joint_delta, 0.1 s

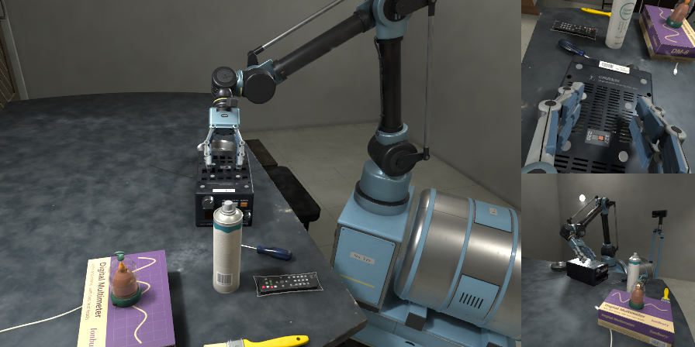R joints -36 15 122 51 86 92, 642 518 139, -41 66 -63, 85 52 0, 69. Camera 185 1304 631, 35 -79 -50, -90 -44 7

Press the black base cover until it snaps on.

R498497495495500502505
